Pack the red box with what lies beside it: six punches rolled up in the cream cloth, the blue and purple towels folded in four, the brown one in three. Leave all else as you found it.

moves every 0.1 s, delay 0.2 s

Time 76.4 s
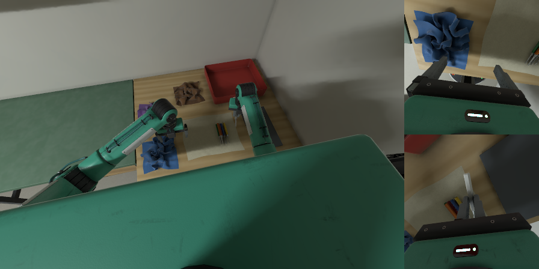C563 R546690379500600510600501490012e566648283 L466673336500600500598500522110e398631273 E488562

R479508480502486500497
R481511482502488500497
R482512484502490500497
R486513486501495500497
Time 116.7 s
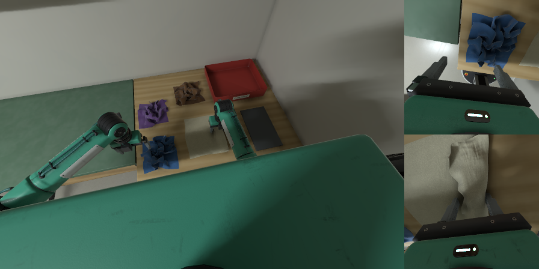C563 R521706364491600498597510522061e554650277 L425671320500600501598500522110e367619247 E488562

R504494494496500515495
R505496494498500511500
R504499494499500505497
R503501496500500497500
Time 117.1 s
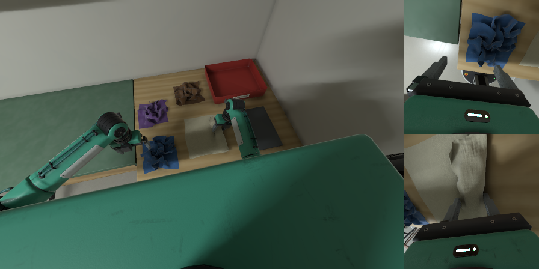C563 R522704363468594493592533521053e556650275 L425670320500600501598500522110e366619247 E488562

R502503497502500492500
R501502499502500493500
hold
hold
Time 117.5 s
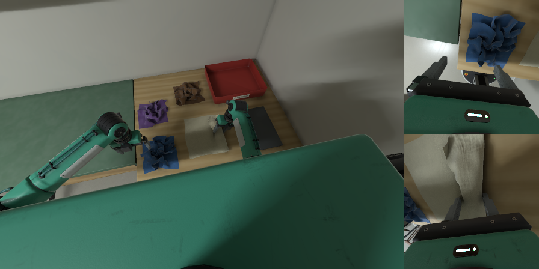C563 R524704362469595493592532521050e556651274 L425670320500600501598500522110e366619247 E488562

hold
R501502499501500495496
R502504499502500489500
R501504499503500486500
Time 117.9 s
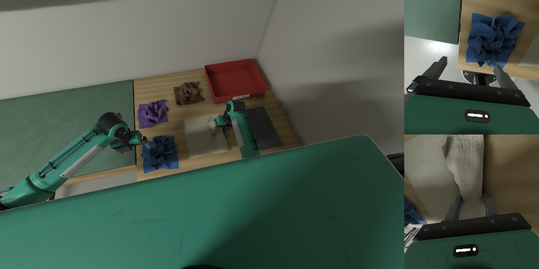C563 R524705362471596494593529521050e556651274 L425671320500600501598500522110e366619247 E488562

R501504500504500486500
R500504500503500487500
R501503499502501489500
R501502499502501494500
